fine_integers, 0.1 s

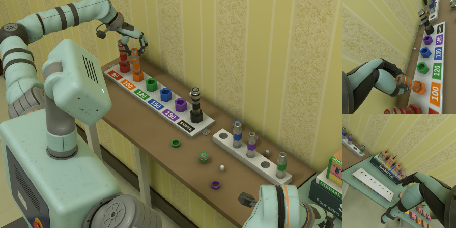R 317 -470 329, 0 0 -100, 100 0 0, 81, tips 13 -10 103, 18 89 104, 3 90 105. L 509 482 123, -1 0 -100, -87 49 1, 20, tips 13 -22 104, 20 -55 106, 5 -54 105. Base. Camera -212 -875 1237, 39 63 -67, 82 -57 -5
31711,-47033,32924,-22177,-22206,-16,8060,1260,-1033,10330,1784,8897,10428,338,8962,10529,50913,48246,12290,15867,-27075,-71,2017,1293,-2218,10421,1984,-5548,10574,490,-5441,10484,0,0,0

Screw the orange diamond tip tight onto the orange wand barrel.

31716,-46998,32935,-22187,-22215,2,8060,1258,-1031,10331,1785,8896,10429,337,8961,10529,50960,48231,12275,9269,-29940,53,545,1362,-3287,10152,1869,-4778,10384,490,-5020,10334,4,-6,1
